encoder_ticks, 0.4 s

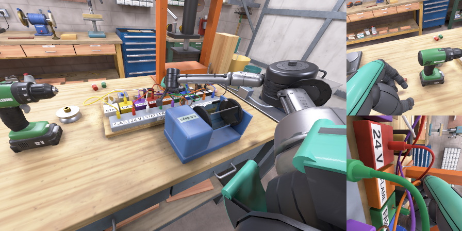R joints 112 67 -118 94 33 -60 27, 605 -493 70, 9 -75 -66, 99 11 1, 9, tips 15 29 124, 15 64 125, 6 44 74, -10 40 66, -22 39 60. L joints 120 70 -88 93 110 -69 30, 537 265 285, -6 -48 -88, -99 10 1, 10, tips 15 -28 125, 15 -65 126, 7 -43 74, -10 -40 66, -22 -39 59. Torso joints 246. Base. Head -39 33. Camera 123 -57 411, 58 -54 -61, -63 -77 8
3321,2808,710,3120,2425,1361,2357,9,15,29,124,15,64,125,6,44,74,-10,40,66,-22,39,60,3415,2843,1050,3112,3296,1260,2389,10,15,-28,125,15,-65,126,7,-43,74,-10,-40,66,-22,-39,59,246,0,0,2048,1599,2419

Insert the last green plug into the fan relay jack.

3336,2845,759,3074,2614,1438,2271,10,15,30,124,15,64,125,6,43,73,-10,40,65,-21,39,60,3415,2843,1050,3111,3296,1261,2389,10,15,-29,125,15,-64,126,7,-43,74,-10,-40,66,-21,-39,59,246,0,0,2048,1600,2419
